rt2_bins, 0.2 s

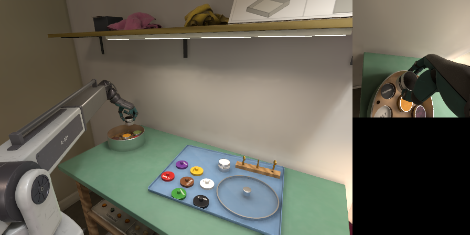R 853 189 128, 0 0 -100, 51 -86 0, 45, tips 15 16 122, 24 76 123, 6 76 123, -8 28 65, -17 31 57. Base. Camera -137 -440 586, 88 29 -38, 31 -95 -3

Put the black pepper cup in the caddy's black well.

0 131 140 121 128 128 127 174 128 128 128 128 128 128 128 128 128 128 128 128 128 128 128 128 128 128
